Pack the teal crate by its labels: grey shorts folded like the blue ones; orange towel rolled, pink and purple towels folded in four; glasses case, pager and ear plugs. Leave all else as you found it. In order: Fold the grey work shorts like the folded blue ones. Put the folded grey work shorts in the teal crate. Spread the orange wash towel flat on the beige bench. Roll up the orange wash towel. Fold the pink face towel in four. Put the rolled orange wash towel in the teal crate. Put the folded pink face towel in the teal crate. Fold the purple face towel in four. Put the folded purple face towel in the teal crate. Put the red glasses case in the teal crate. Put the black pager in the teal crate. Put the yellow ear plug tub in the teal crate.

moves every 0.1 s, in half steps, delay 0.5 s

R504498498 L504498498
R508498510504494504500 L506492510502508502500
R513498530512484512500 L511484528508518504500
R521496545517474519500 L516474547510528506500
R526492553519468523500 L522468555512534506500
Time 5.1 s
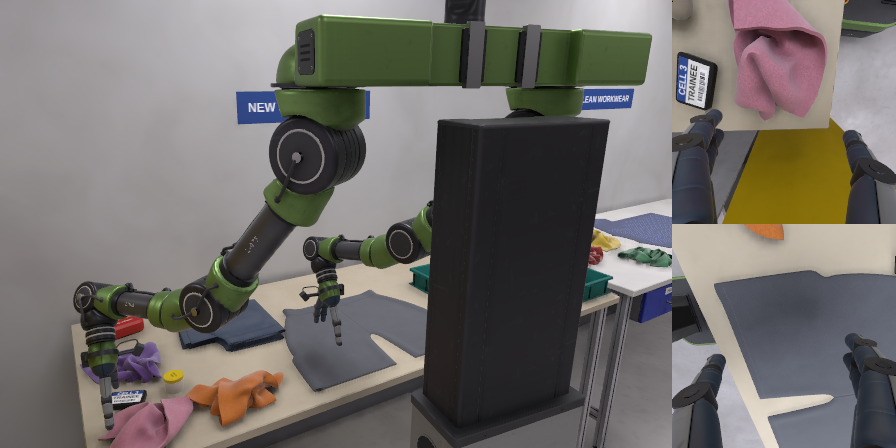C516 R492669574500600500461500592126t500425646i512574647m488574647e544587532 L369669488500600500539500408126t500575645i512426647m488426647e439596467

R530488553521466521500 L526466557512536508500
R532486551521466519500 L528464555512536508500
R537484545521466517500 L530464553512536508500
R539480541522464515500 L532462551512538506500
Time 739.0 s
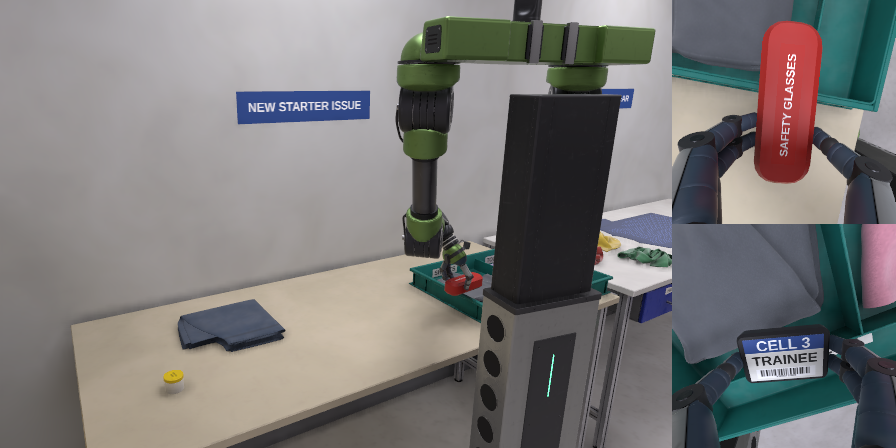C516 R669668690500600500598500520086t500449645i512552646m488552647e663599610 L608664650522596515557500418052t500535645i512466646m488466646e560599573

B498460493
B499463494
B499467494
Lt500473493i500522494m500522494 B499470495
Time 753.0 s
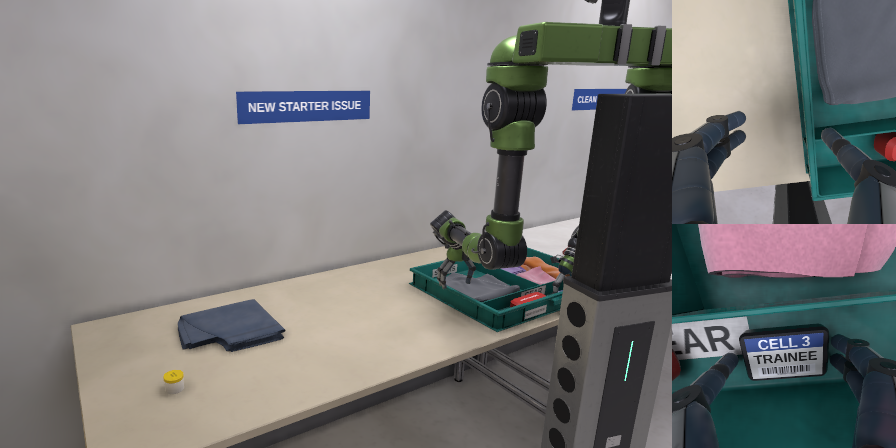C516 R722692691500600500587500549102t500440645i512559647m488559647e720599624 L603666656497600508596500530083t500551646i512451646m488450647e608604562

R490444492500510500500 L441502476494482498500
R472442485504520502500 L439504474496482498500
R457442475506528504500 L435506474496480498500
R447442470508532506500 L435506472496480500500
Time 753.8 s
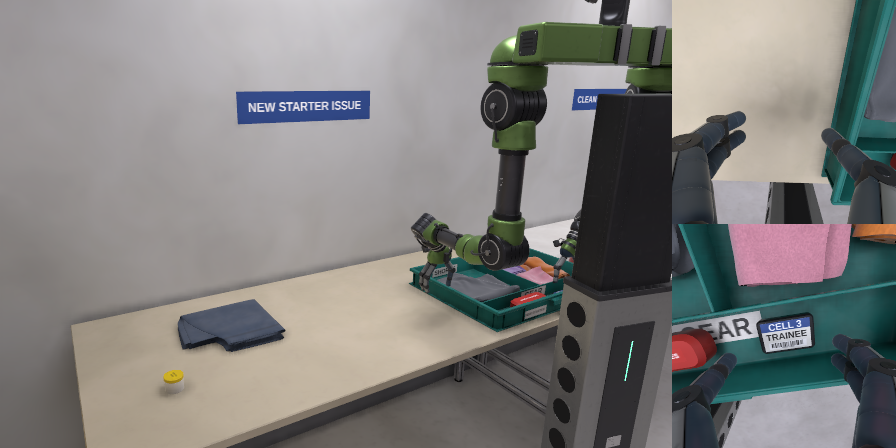C516 R719673690499600501592500540105t500438645i512560647m488560647e717602612 L584667648499600503587499548083t500551646i512451646m488450647e609603562

R486486492
L496500496500498502500
hold
hold
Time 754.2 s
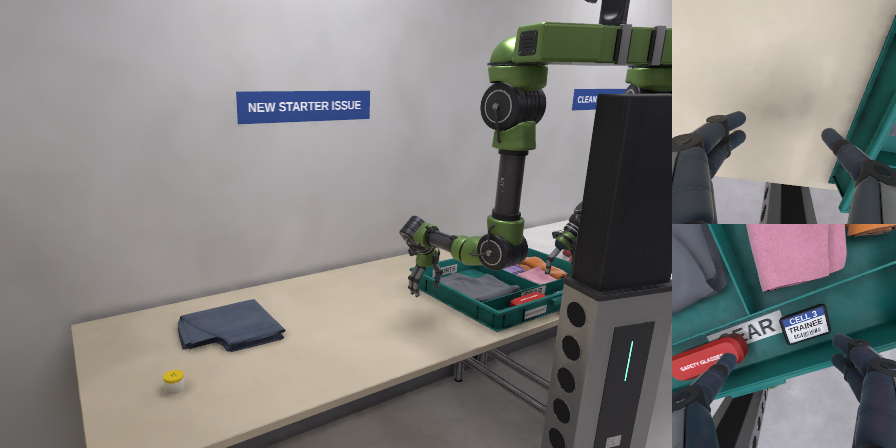C516 R712665686497600506597502525105t500438645i512560647m488560647e715603603 L574668645500600501582500557083t500551646i512451646m488450647e609604564

hold
hold
B500501500
B500505501
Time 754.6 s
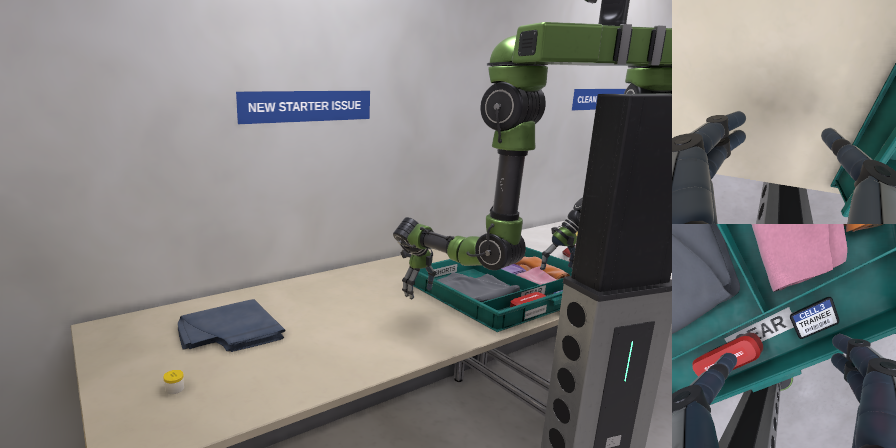C516 R708661684496600507599503517105t500438645i512560647m488560647e714604598 L570668643500600500579500561083t500551646i512451646m488450647e608604565

B500511502
B500517504
B499522505
R494496496 B499528506
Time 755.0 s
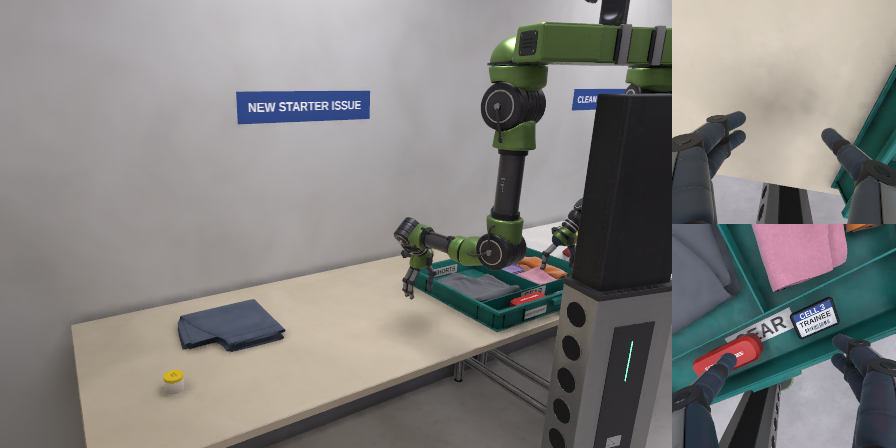C516 R708661684496600508599503517105t500438645i512560647m488560647e714604598 L570668643500600500579500561083t500551646i512451646m488450647e609604564

B499533507
B499538508
B499542509
B499547510
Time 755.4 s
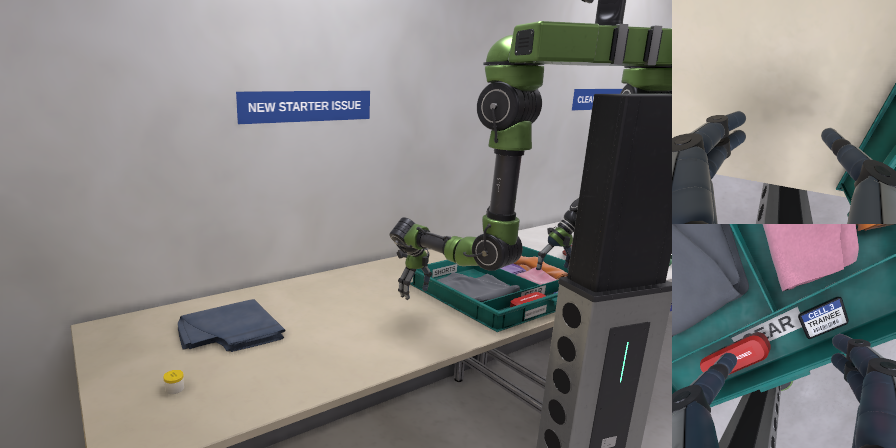C516 R700662683495600507598503518105t500438645i512560647m488560647e707604596 L563668640499600500578501562083t500551646i512451646m488450647e602604562

B499551511
B499555512
B499558512
B498561513
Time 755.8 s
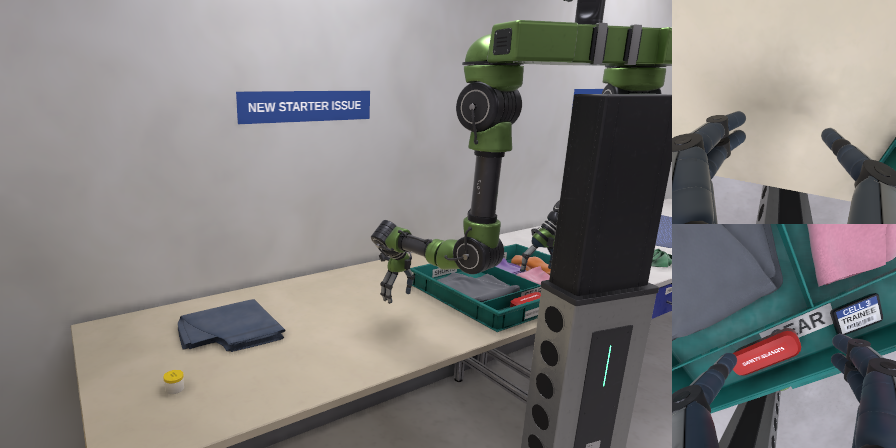C516 R682661679495600507598503520105t500438645i512560647m488560647e690604592 L545668632500600500577500564083t500551646i512451646m488450647e586604555

B498563514
B498565514
B498567514
B498568514
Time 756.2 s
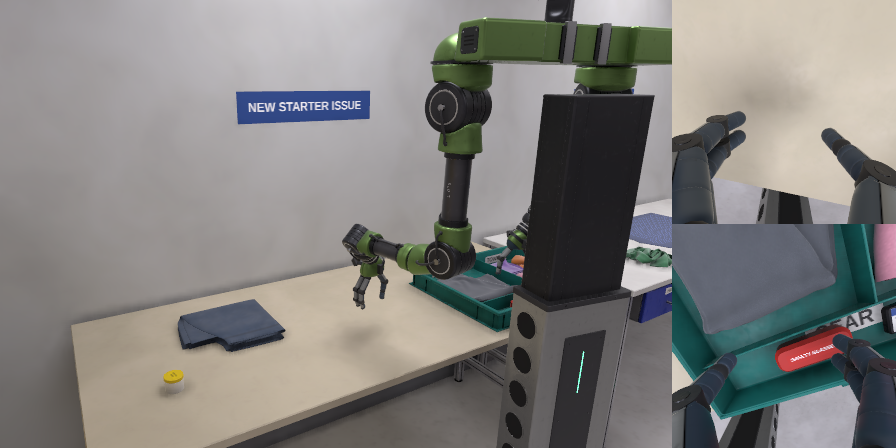C516 R658661673495600507597503523105t500438645i512560647m488560647e673604588 L523668622500600500575500566083t500551646i512451646m488450647e570604548

B498568515
B498569515
B498569515
B498568514
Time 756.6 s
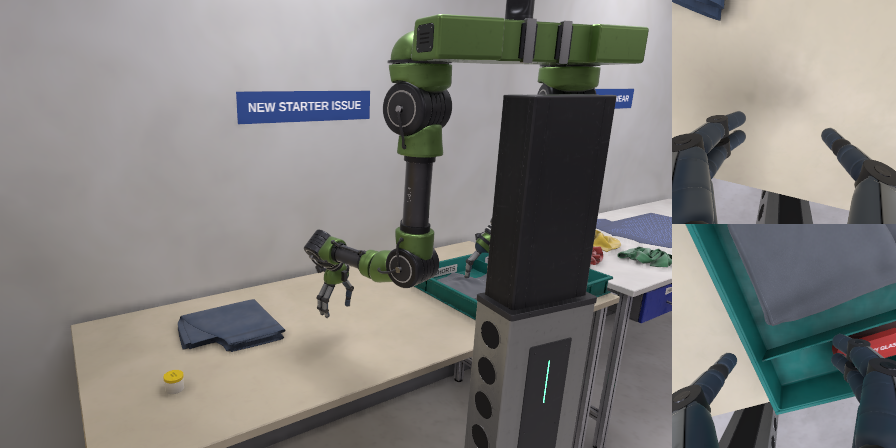C516 R622661662495600507596503528105t500438645i512560647m488560647e638604577 L490668605500600500571500570083t500551646i512451646m488450647e537604531

B498566514
B498564514
B498562514
B498560513
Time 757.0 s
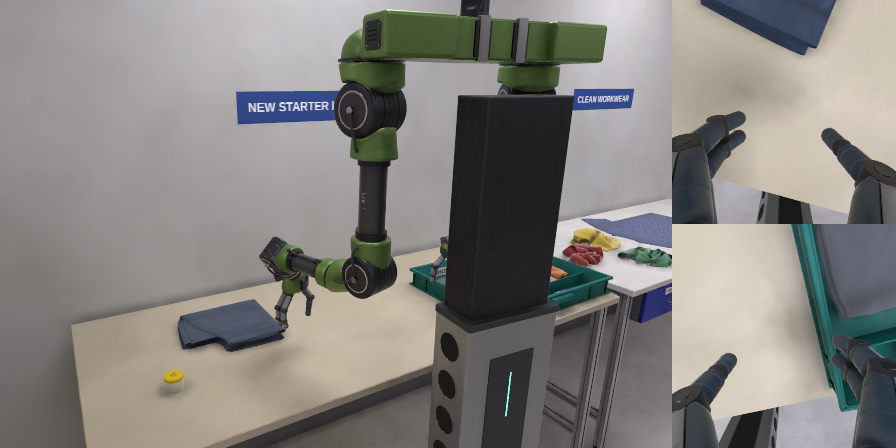C516 R592661652495600507595503532105t500438645i512560647m488560647e616604569 L463669590500600500569500573083t500551646i512451646m488450647e516604520

B499557512
B499554511
B499550511
L502498500 B499545510
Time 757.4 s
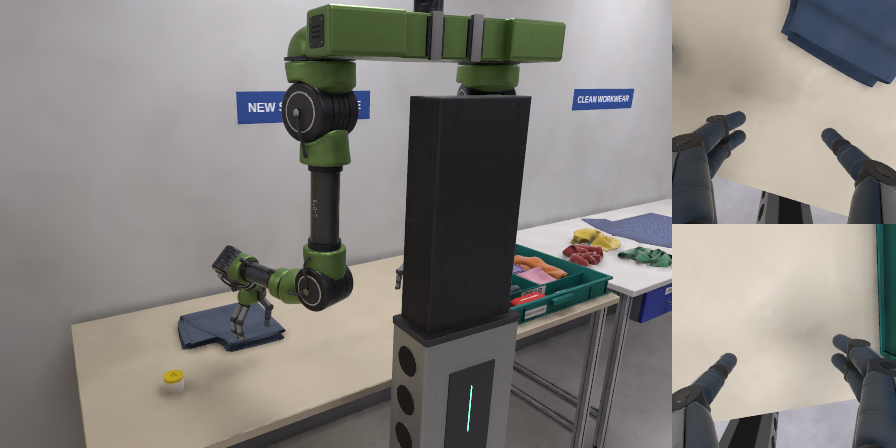C516 R557661638494600507593503536105t500438645i512560647m488560647e581604555 L430669570500600500565500576083t500551646i512451646m488450647e484604500

B499540509
B499536507
B499531506
B499526506
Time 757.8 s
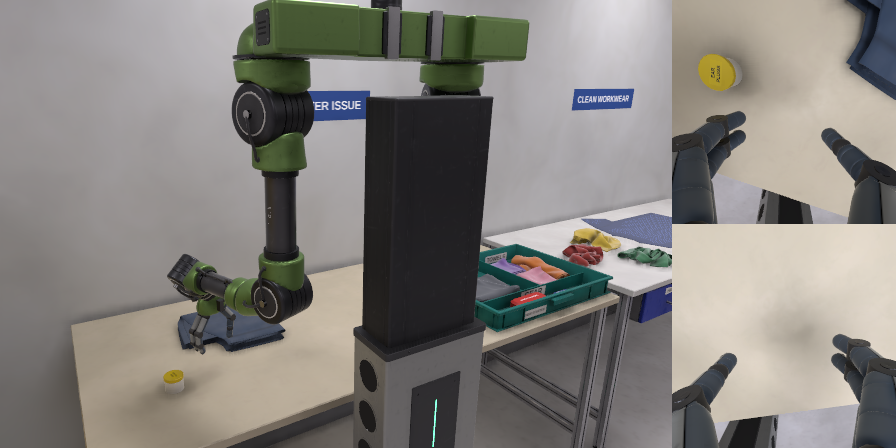C516 R531661627494600506592503540105t500438645i512560647m488560647e558604544 L407669554500600500562500578083t500551646i512451646m488450647e464604487

B500520505
B500515503
B500509502
hold
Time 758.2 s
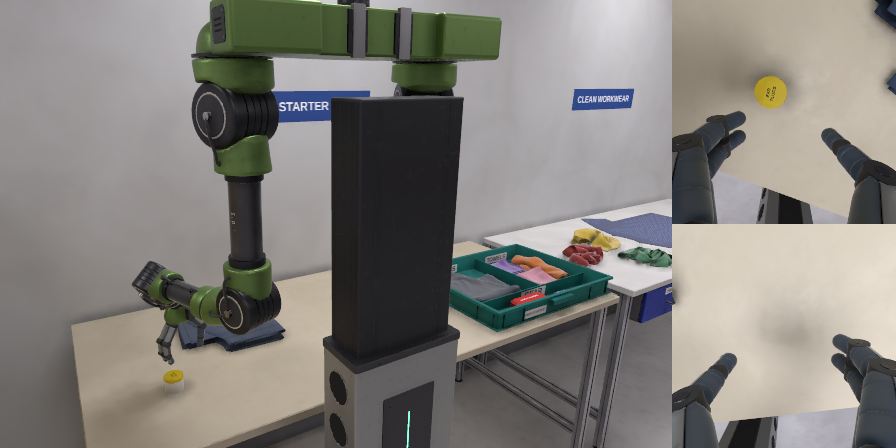C516 R516661619494600506591503542105t500438645i512560647m488560647e546604538 L393669544500600500561500580083t500551646i512451646m488450647e453604479

hold
hold
hold
hold
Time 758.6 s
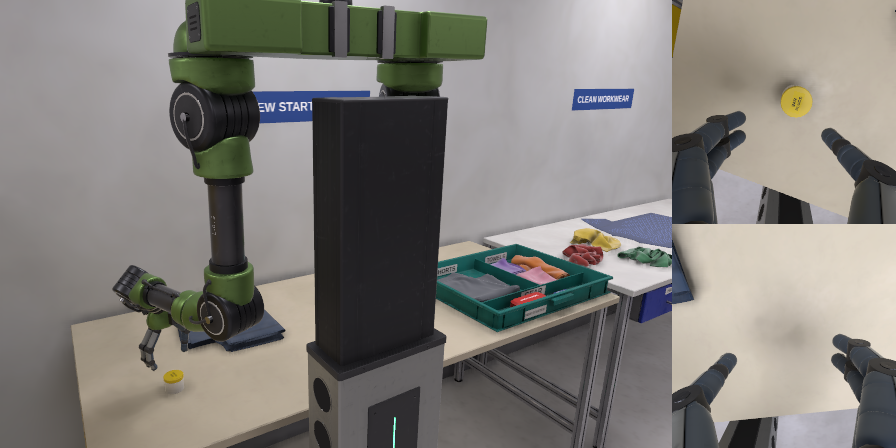C516 R507661615494600506590503543105t500438645i512560647m488560647e537604533 L385669538500600500559500580083t500551646i512451646m488450647e444604473

hold
L500522510
L501544524
L503562534
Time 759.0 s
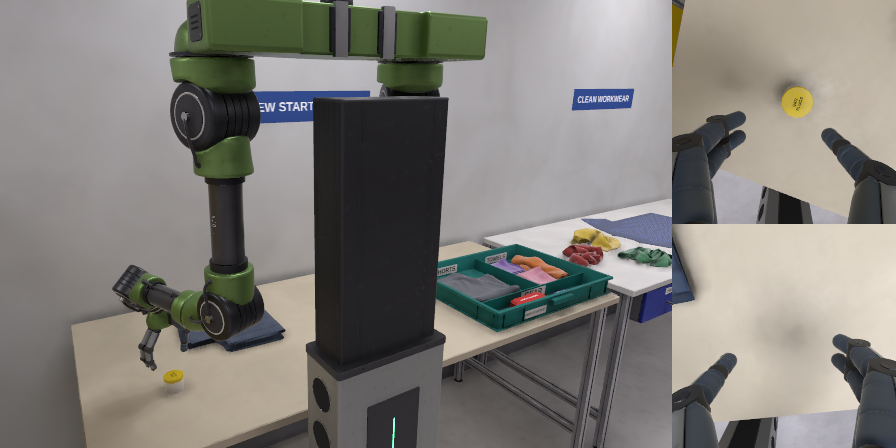C516 R508661615494600506590503543105t500438645i512560647m488560647e537604534 L386668538500600500559500580083t500551646i512451646m488450647e444604473

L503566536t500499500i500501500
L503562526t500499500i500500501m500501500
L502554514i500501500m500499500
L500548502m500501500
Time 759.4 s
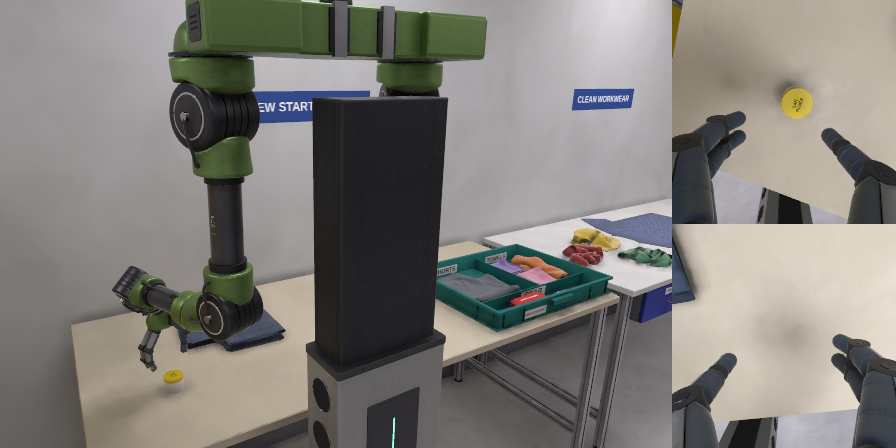C516 R507661615494600506590503543105t500438645i512560647m488560647e537604534 L385670539500600500559500580083t500551646i512451646m488450647e444604473

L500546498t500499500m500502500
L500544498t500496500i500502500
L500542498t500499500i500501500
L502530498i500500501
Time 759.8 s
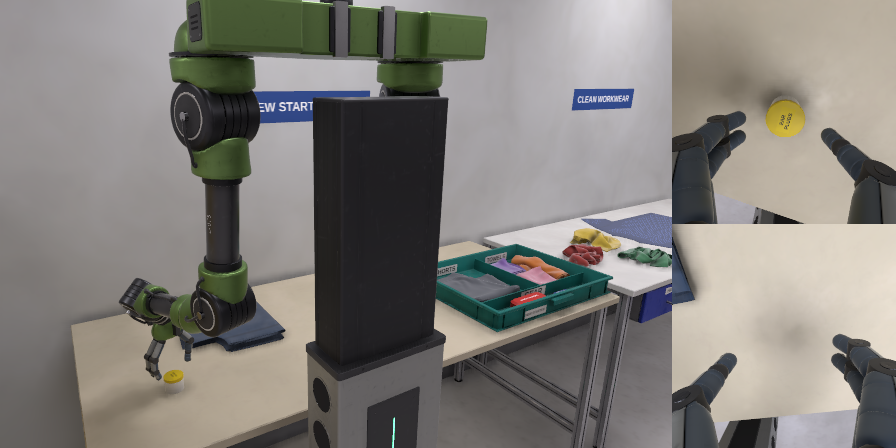C516 R507661615494600506590503543105t500438645i512560647m488560647e537604533 L386682544500600499559500580083t500550646i512451647m488450647e439603477

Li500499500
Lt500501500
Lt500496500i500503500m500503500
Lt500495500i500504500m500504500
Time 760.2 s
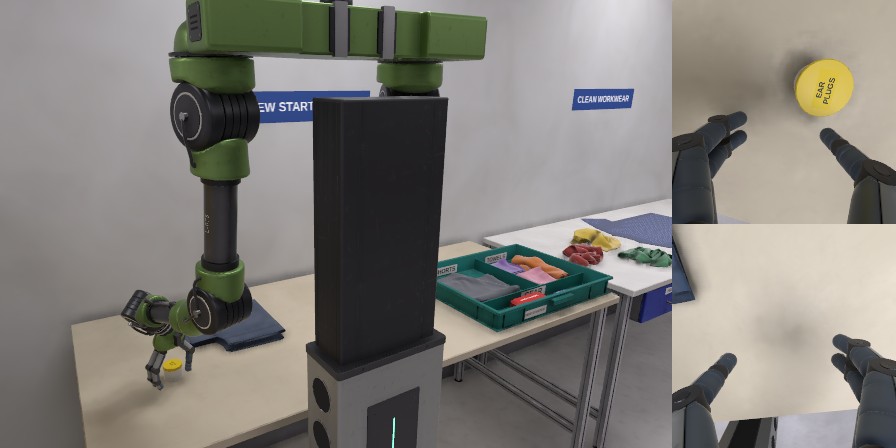C516 R507661615494600506590503543105t500438645i512560647m488560647e537604533 L386688544500600500559500580079t500548646i512452647m488451647e438603478

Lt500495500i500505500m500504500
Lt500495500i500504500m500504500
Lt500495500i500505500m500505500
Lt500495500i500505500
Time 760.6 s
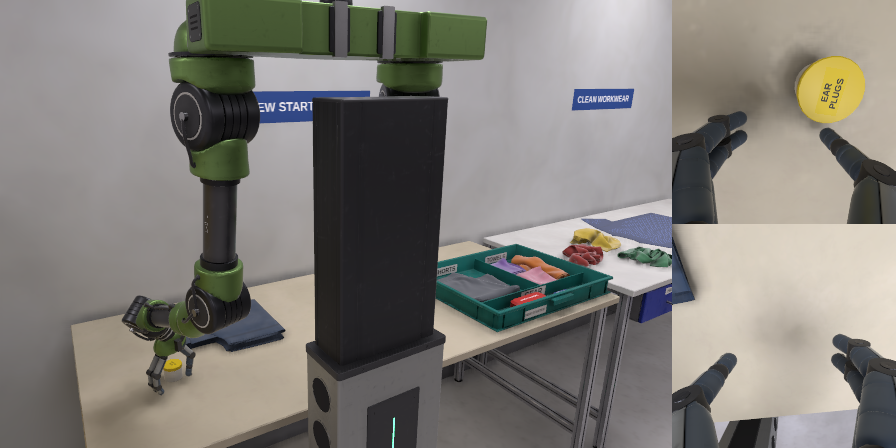C516 R507661615494600506590503543105t500438645i512560647m488560647e537604533 L386691544500600500559500580079t500548646i512452647m488452647e437603479

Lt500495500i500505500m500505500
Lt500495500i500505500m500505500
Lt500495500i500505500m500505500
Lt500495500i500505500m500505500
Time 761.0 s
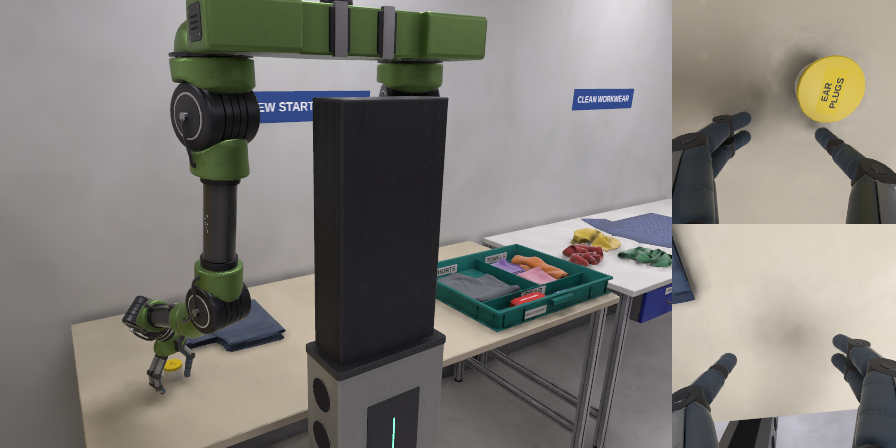C516 R507661615494600506590503543105t500438645i512560647m488560647e537604533 L386691544500600500559500580069t500542646i512457647m488456647e437603479

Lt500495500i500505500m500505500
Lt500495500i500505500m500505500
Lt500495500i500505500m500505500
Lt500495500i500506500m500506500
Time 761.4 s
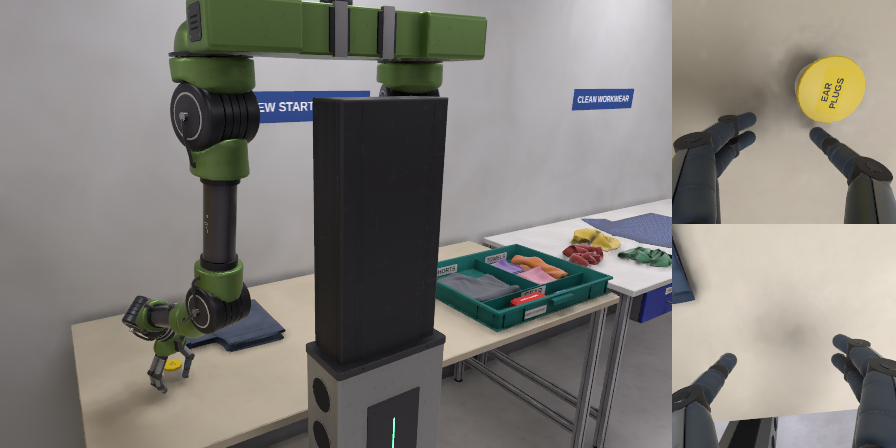C516 R507661615494600506590503543105t500438645i512560647m488560647e537604533 L386691544500600500559500580056t500536646i512463647m488463647e437603479

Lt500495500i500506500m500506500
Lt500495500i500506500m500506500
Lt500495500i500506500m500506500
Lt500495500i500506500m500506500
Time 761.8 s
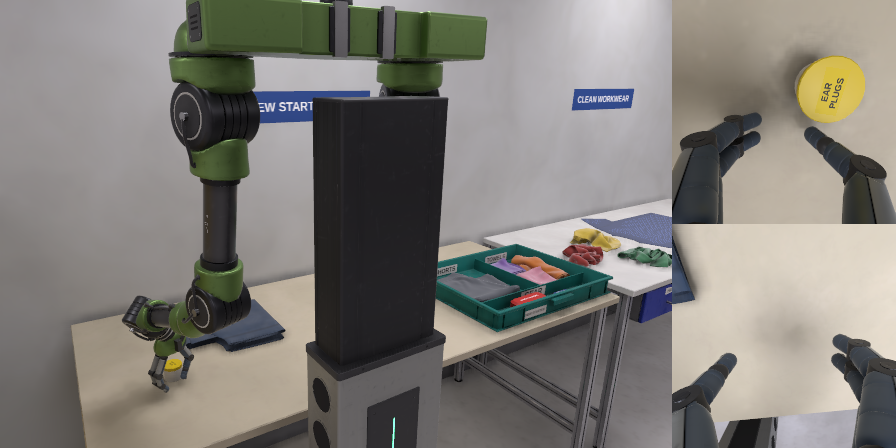C516 R507661615494600506590503543105t500438645i512560647m488560647e537604533 L386691544500600500559500580044t500530646i512469647m488468647e437603479

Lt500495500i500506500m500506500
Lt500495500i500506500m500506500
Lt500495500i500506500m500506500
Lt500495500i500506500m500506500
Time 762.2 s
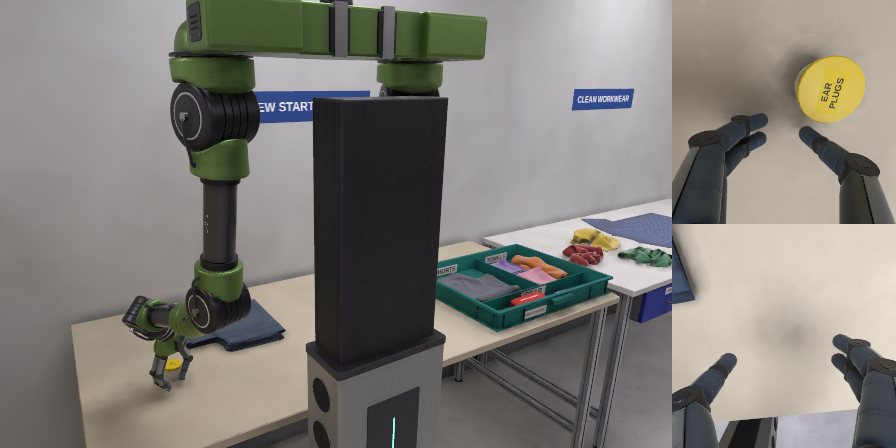C516 R507661615494600506590503543105t500438645i512560647m488560647e537604533 L386691544500600500559500580033t500524646i512475647m488474647e437603479

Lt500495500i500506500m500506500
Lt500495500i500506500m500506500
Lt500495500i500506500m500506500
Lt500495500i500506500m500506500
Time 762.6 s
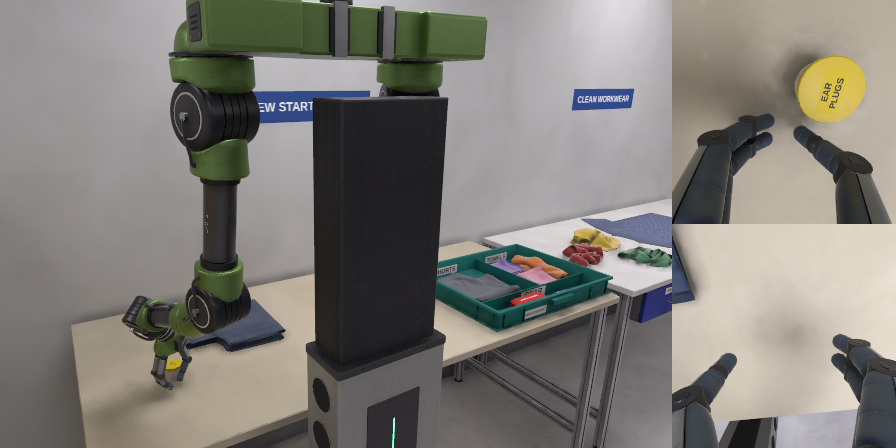C516 R507661615494600506590503543105t500438645i512560647m488560647e537604533 L386691544500600500559500580018t500518646i512483647m488482647e437603479

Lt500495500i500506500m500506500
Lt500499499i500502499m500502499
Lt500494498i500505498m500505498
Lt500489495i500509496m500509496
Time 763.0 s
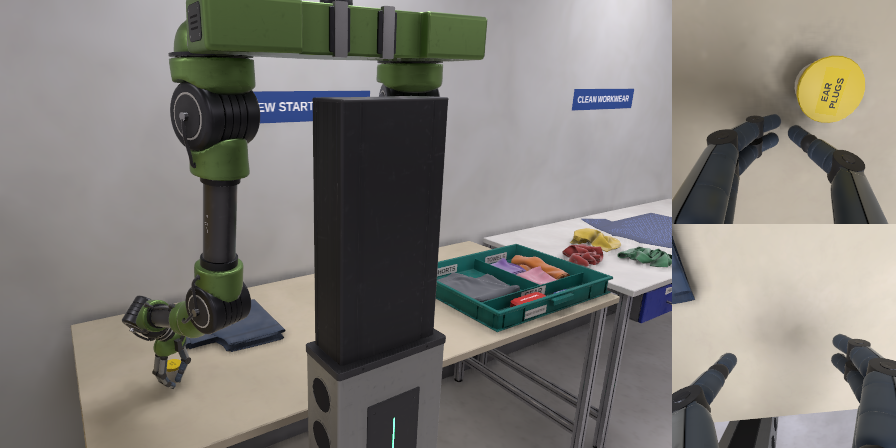C516 R507661615494600506590503543105t500438645i512560647m488560647e537604533 L386691544500600500559500580005t500512646i512490647m488489647e437603479

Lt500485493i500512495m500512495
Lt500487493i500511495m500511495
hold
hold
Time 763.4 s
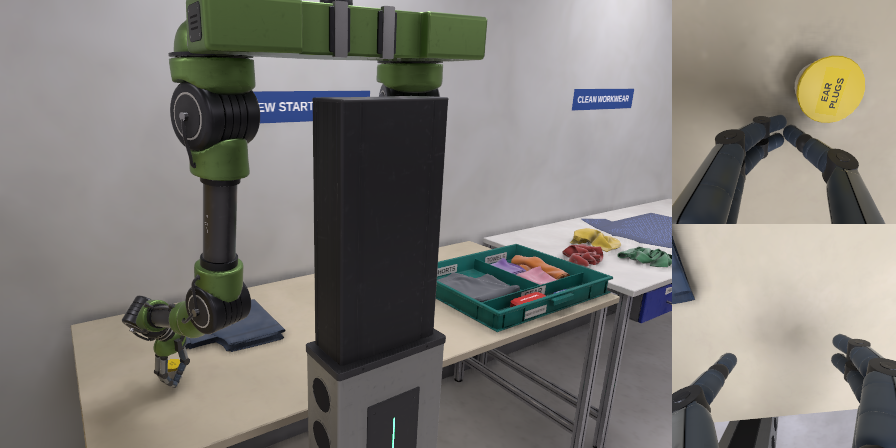C516 R507661615494600506590503543105t500438645i512560647m488560647e537604533 L386691544500600500559500580000t500507645i512495646m488494646e437603479

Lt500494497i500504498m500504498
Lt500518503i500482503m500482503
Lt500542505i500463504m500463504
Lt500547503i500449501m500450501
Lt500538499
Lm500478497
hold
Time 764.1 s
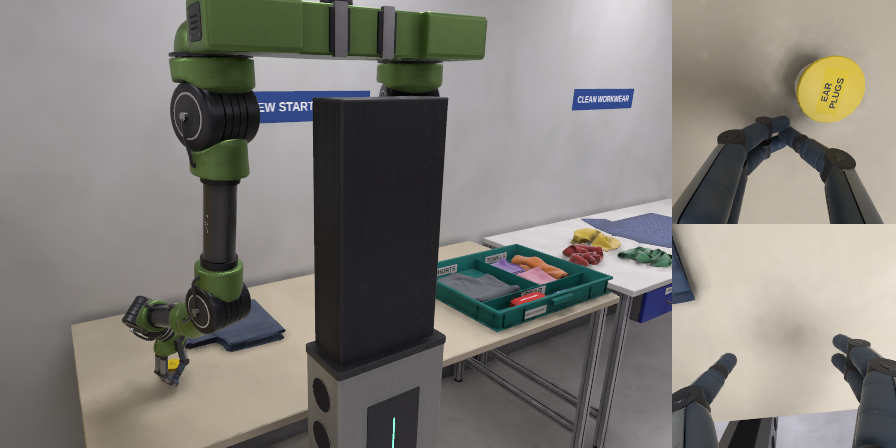C516 R507661615494600506590503543105t500438645i512560647m488560647e537604533 L386691544500600500559500580000t500504643i512497646m488497646e437603479

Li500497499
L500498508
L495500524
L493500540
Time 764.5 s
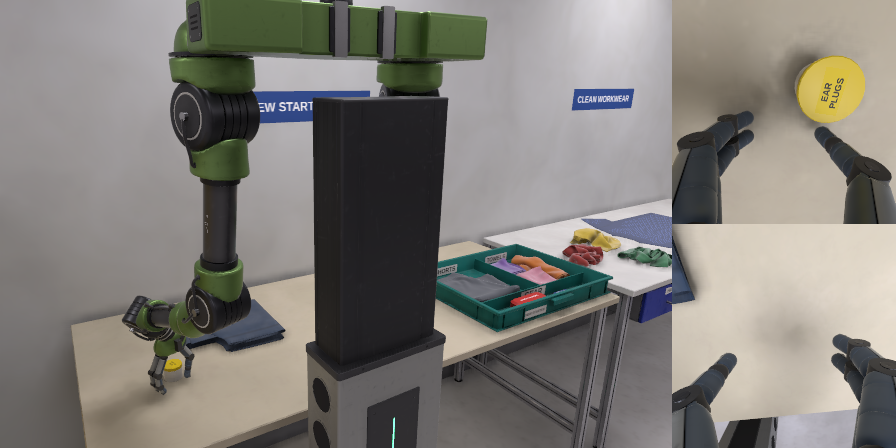C516 R507661615494600506590503543105t500438645i512560647m488560647e537604533 L386691544500600500559500580085t500552647i512449648m488450648e437603479

L490500548
L488500548t500496500i500505500m500505500
L483498541
L479498535t500489500i500512500m500512500
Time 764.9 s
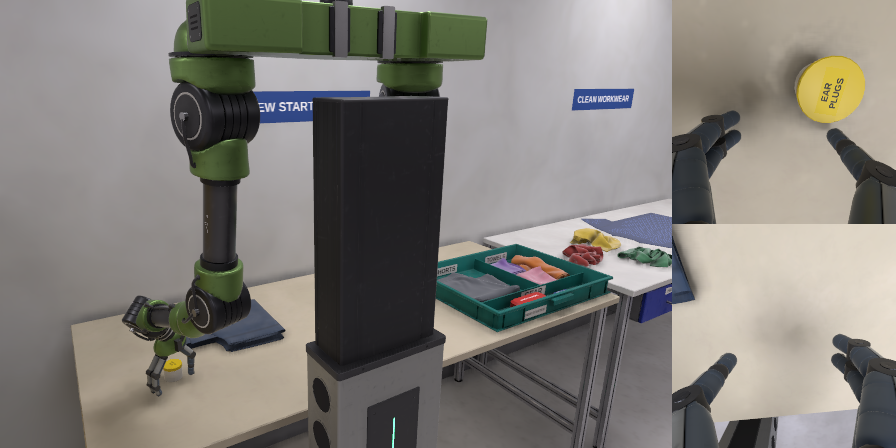C516 R507661615494600506590503543105t500438645i512560647m488560647e537604533 L386691544500600500559500580095t500557646i512444647m488445647e437603479

L479498531t500499500i500501500m500501500
L481498525t500493500i500505500m500506500
Li500504500m500504500
Lt500496500
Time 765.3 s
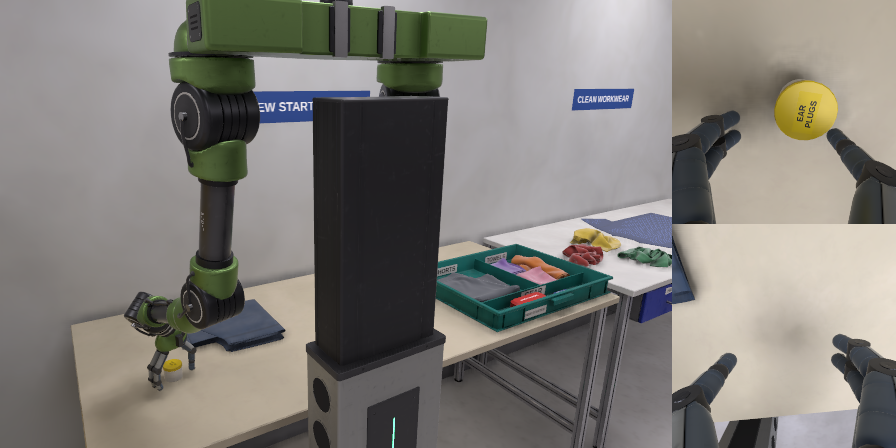C516 R507661615494600506590503543105t500438645i512560647m488560647e537604533 L384692552500600500559501580092t500555646i512447647m488447647e431602485

Lt500498500i500502500
Lt500491499i500507500m500507500
Lt500497500i500502500m500502500
Lt500498500i500503500m500503500
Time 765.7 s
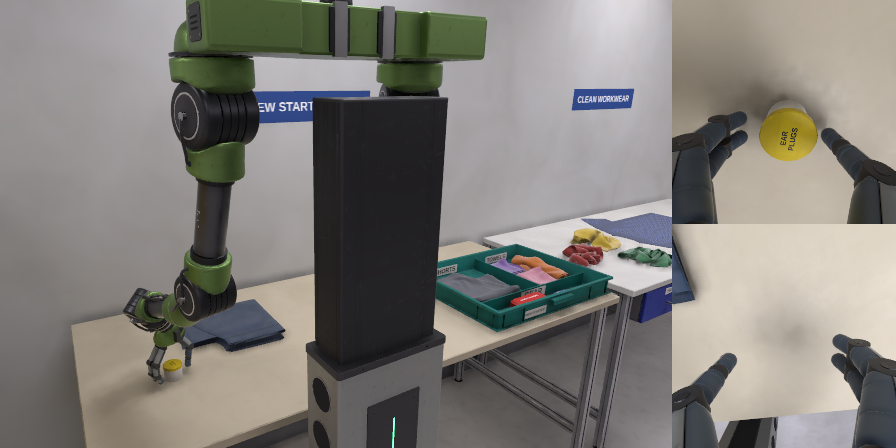C516 R507661615494600506590503543105t500438645i512560647m488560647e537604533 L381692557500600500559500580078t500548646i512453647m488453647e427601489

Lt500499500
L502498500t500495500i500503500m500503500
Lt500497500i500503500m500503500
Lt500495500i500505500m500505500
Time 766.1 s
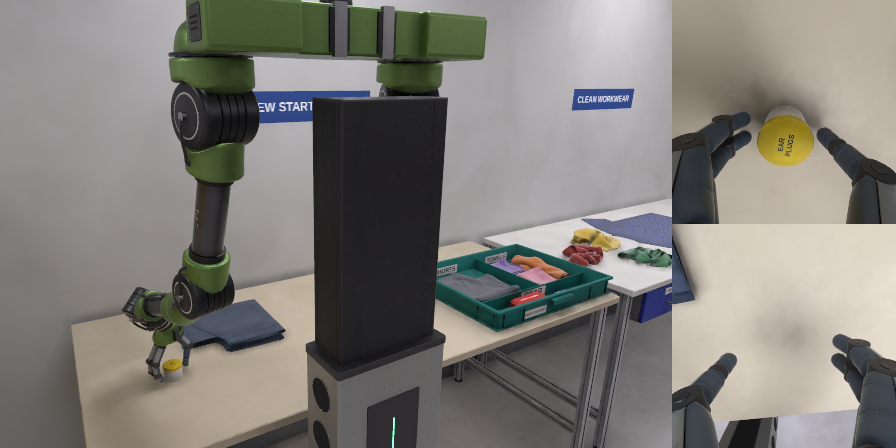C516 R507661615494600506590503543105t500438645i512560647m488560647e537604533 L380692558500600500559500580069t500544646i512457647m488458647e427601489

Lt500495500i500505500m500505500
Li500505500m500505500
Lt500498500i500502500m500502500
Lt500495499i500504499m500504499
Lt500498500i500502500m500502500
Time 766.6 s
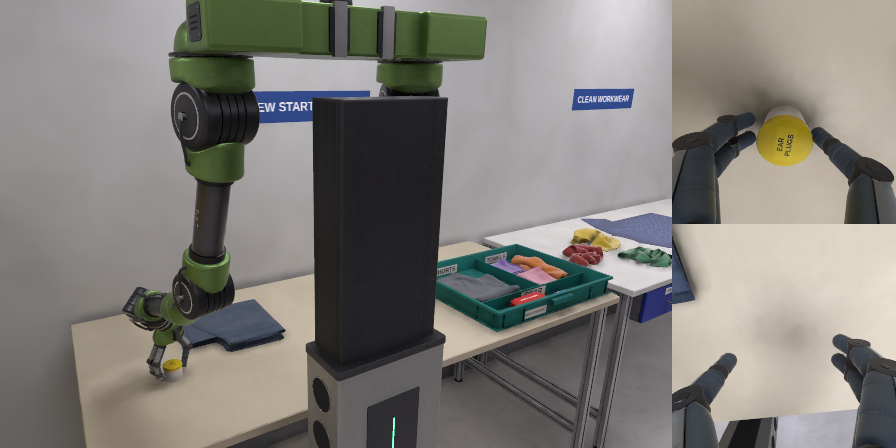C516 R507661615494600506590503543105t500438645i512560647m488560647e537604533 L380691558500600500559500580059t500538646i512461647m488462647e427601489

Lt500495499i500504499m500504499
Lt500500501i500500501m500500501
Lt500497500i500502500m500503500
Lt500495499i500503499m500504499
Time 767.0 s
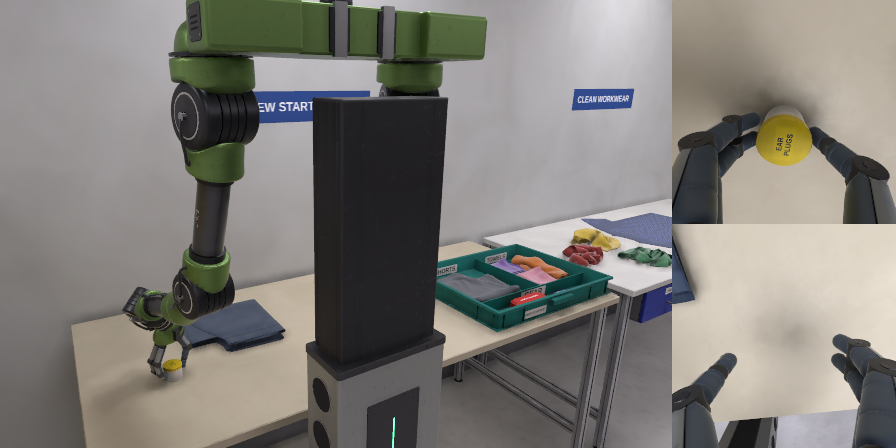C516 R507661615494600506590503543105t500438645i512560647m488560647e537604533 L380691558500600500559500580049t500533645i512466647m488467647e427601489

Lm500504499
Lt500494498i500504499m500505499
Lt500495499
hold
hold
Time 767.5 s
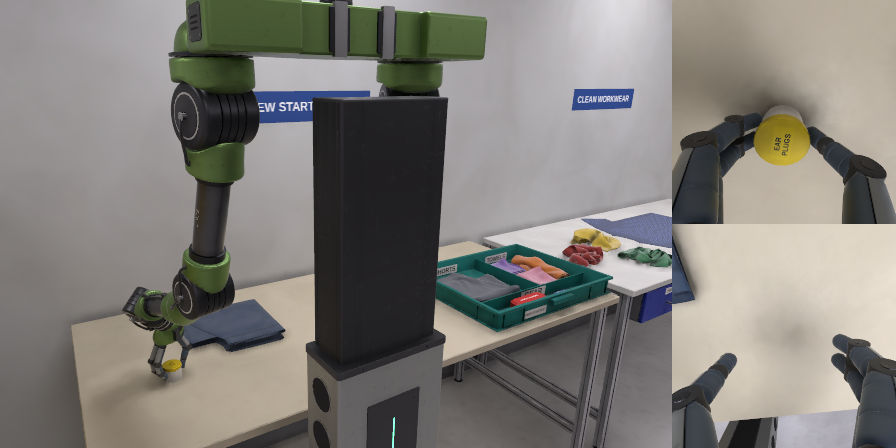C516 R507661615494600506590503543105t500438645i512560647m488560647e537604533 L380691558500600500559500580045t500531646i512468647m488468647e427601489

L502494498
L502488498
L502482498
L504480498
L504480496
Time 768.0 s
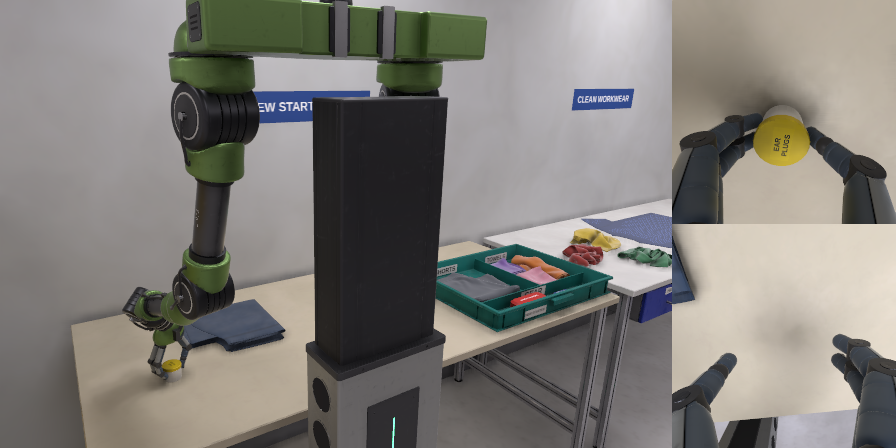C516 R507661615494600506590503543105t500438645i512560647m488560647e537604533 L380691558500600500559500580044t500530645i512469646m488469646e427601489

L508482496
L528486495500504500500
L552492494500508500500
L570496492500512500500
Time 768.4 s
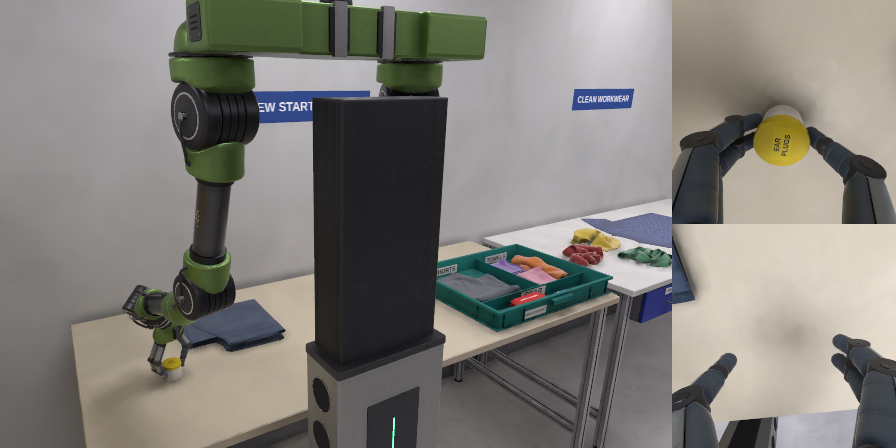C516 R507661615494600506590503543105t500438645i512560647m488560647e537604533 L380690558500600500559500581044t500530645i512469646m488469646e428601488

L580498493500514500500
L582498493500514498500
L582498493500512498500
L582498491500512498500
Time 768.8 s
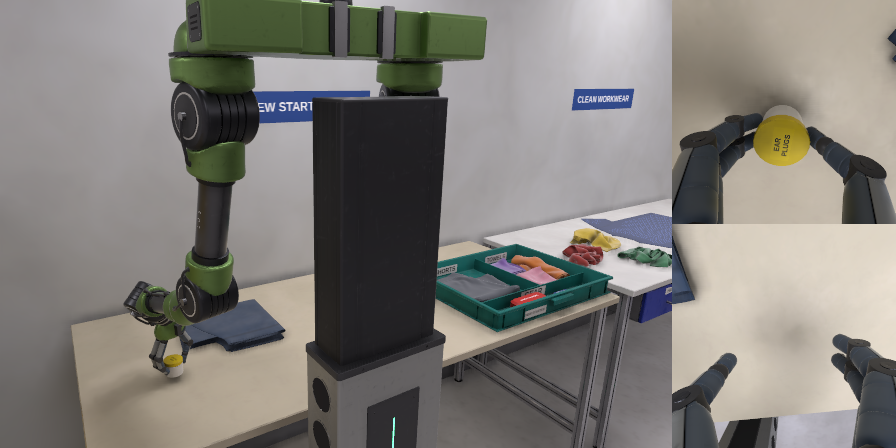C516 R507661615494600506590503543105t500438645i512560647m488560647e537604533 L384687558500600500561500579044t500530645i512469646m488469646e431602486

L582498491500514500500
L582498491502514500500
L582498493502514500500
L582498491502512498500
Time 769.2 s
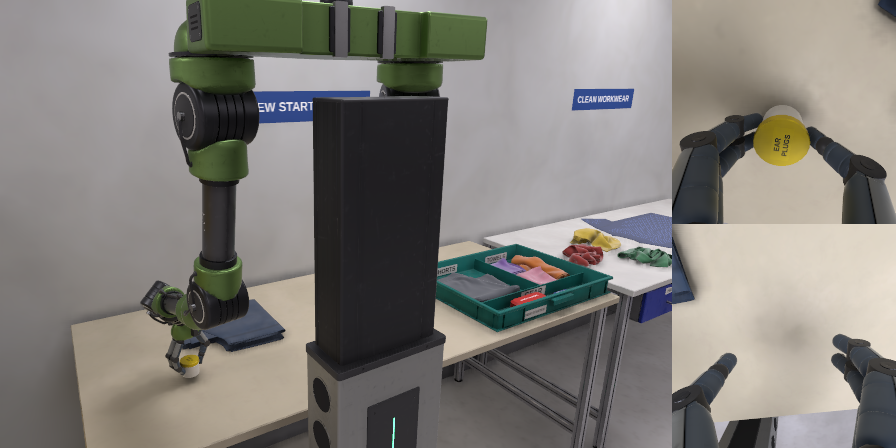C516 R507661615494600506590503543105t500438645i512560647m488560647e537604533 L395687557500600500566500575044t500530645i512469646m488469646e436603482

L582498493500512498500
L582498491500514498500
L578498493500512500500
L556498494500510500500
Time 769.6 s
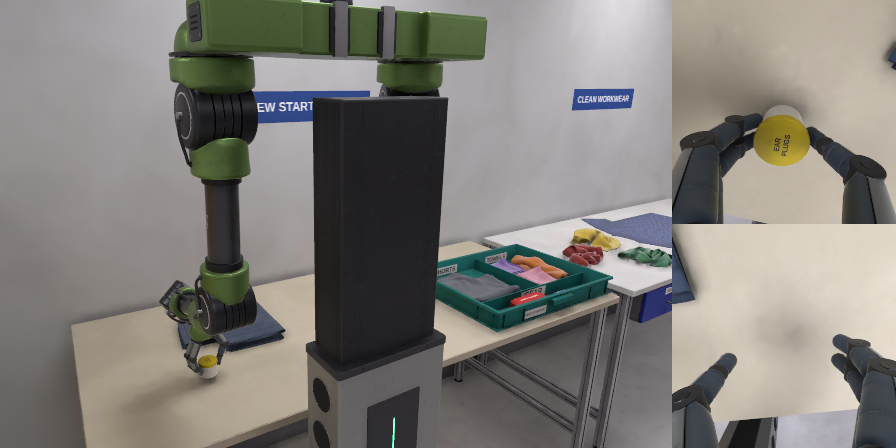C516 R507661615494600506590503543105t500438645i512560647m488560647e537604533 L409687556500600500571500570044t500530645i512469646m488469646e441604476

L532498495
hold
hold
hold
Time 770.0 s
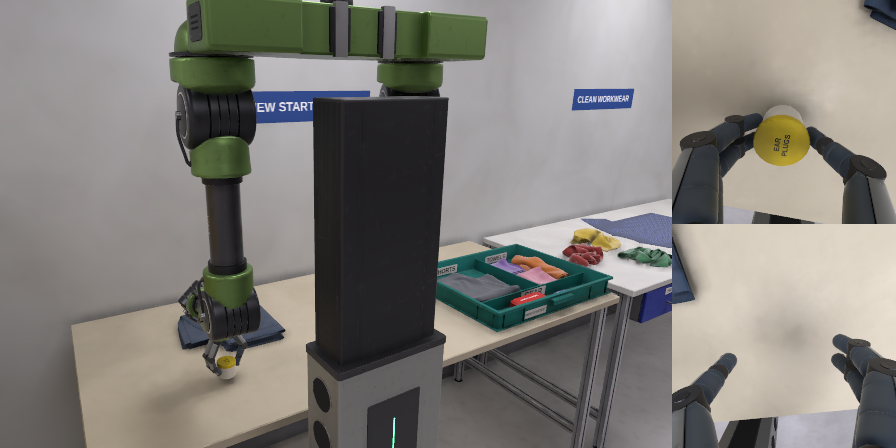C516 R507661615494600506590503543105t500438645i512560647m488560647e537604534 L423687555500600500577500564044t500530645i512469646m488469646e445603469

hold
B500499500
B499495500
B498489500
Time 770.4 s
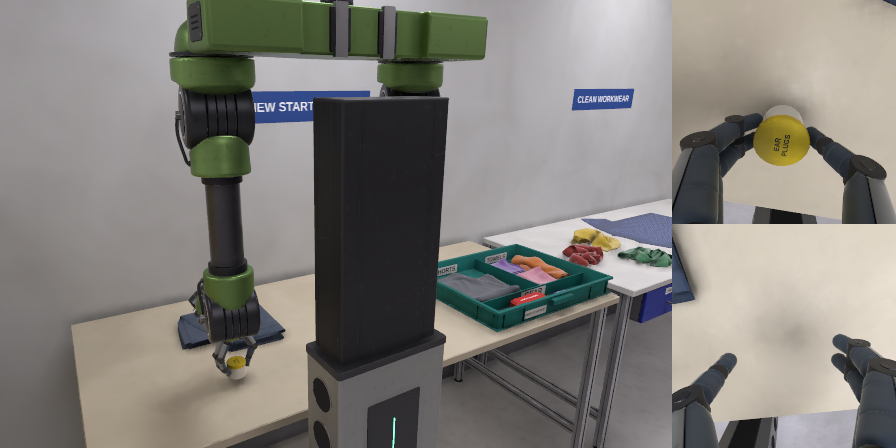C516 R507661615494600506590503543105t500438645i512560647m488560647e537604534 L427686554500600500578500562044t500530645i512469646m488469646e445603468

B498483500
B497477500
B496472500
B495467500
B495463500
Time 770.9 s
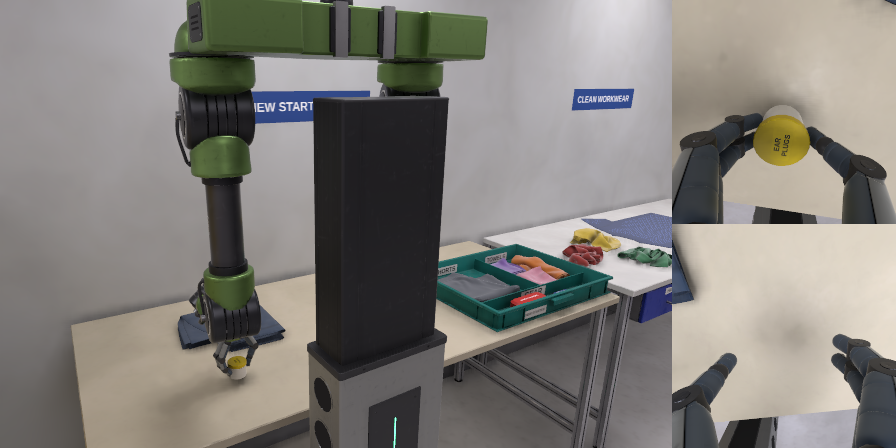C516 R509661616494600506590503543105t500438645i512560647m488560647e539604534 L429687555500600500578500562044t500530645i512469646m488469646e448603469

B494458500
B493454500
B493450500
B493446499
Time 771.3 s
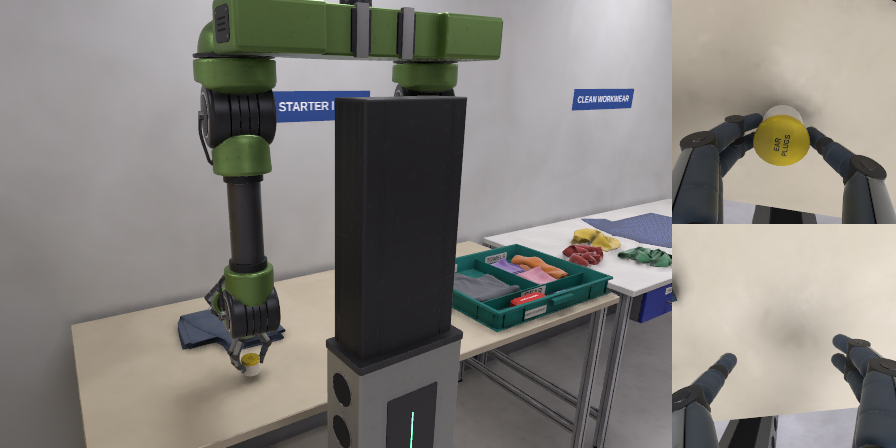C516 R518661620494600506590503543105t500438645i512560647m488560647e546604538 L438687559500600500578500562044t500530645i512469646m488469646e455603472

B492442499
B491440500
B491438500
B491435500
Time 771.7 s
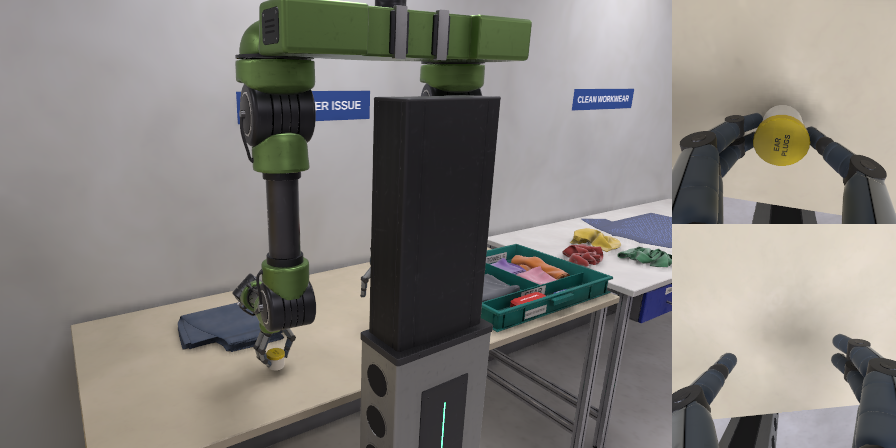C516 R536661627494600506590503543105t500438645i512560647m488560647e563604545 L456687567500600500578500562044t500530645i512469646m488469646e472603479

B491434500
B490433500
B490433500
B491433500
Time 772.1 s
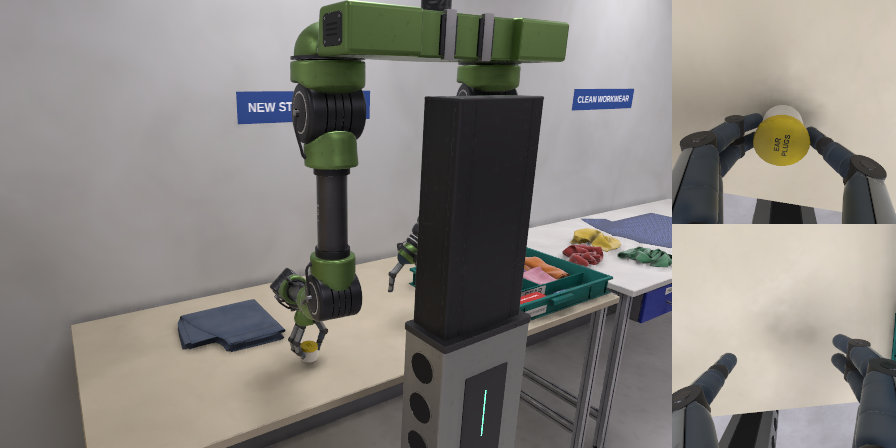C516 R564661640494600506590503543105t500438645i512560647m488560647e593604558 L484686579500600500578500562044t500530645i512469646m488469646e502603492

B491433500
B490434500
B491436500
B491438499
